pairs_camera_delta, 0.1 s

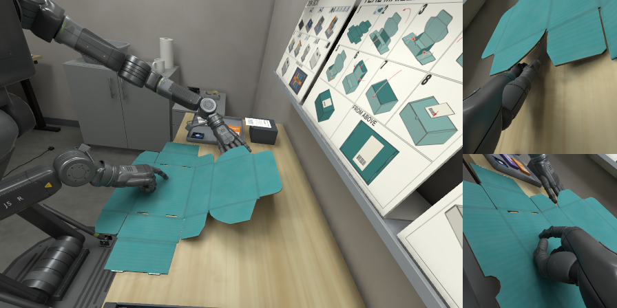R -255 113 669, 11 71 70, 82 -46 34, 0, tips 33 78 94, 29 111 121, 5 40 64, -10 38 58, -22 37 54. L 1 18 876, 33 81 49, -44 -33 84, 29, tips 55 -104 74, 27 -143 97, 4 -153 102, -18 -145 97, -40 -123 85. Base. Camera 1303, 13 -83 -55

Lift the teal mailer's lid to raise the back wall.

R: position x=-4 y=+11 z=+5 rotation rx=-2.3 ry=-1.5 rz=+1.7 thumb thumb_x=+0 thumb_y=+1 thumb_z=+0 index index_x=-2 index_y=-18 index_z=+5 middle middle_x=+0 middle_y=+0 middle_z=+0 ring ring_x=+0 ring_y=+0 ring_z=+0 little little_x=+0 little_y=+0 little_z=+0 | L: position x=+3 y=-12 z=-19 rotation rx=-5.7 ry=+7.7 rz=-0.2 grip=-1 thumb thumb_x=+0 thumb_y=+0 thumb_z=+0 index index_x=+0 index_y=+0 index_z=+0 middle middle_x=+0 middle_y=+1 middle_z=+0 little little_x=-1 little_y=+1 little_z=+0 | base forward=+0 left=+0 turn_left=+0.0
